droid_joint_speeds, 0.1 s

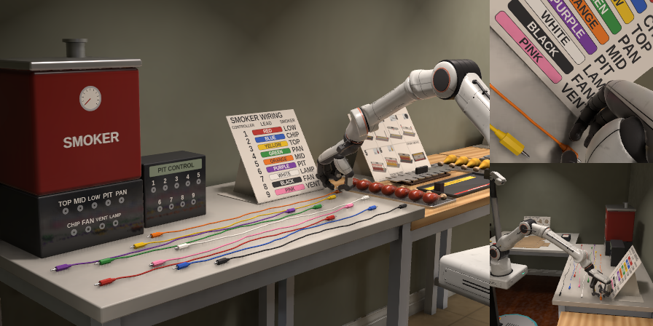R joints 5 47 69 -10 28 -28, 870 -81 9, 5 -25 -97, 98 21 0, 6, tips 24 47 155, 25 86 156, 9 61 103, -14 55 91, -31 57 81. Torso joints 494. Base. Camera -869 1370 522, 83 -52 -18, -53 -85 0

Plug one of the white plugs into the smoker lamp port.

[0.01, -0.18, -0.04, 0.03, 0.31, -0.05, 0.96, 0.000, 0.000, 0.000, 0.000, 0.000, 0.000, 0.000, 0.000, 0.000, 0.000, -0.001, 0.010, 0.005, -0.003, 0.009, 0.000, 0.000, 0.000, 0.00]
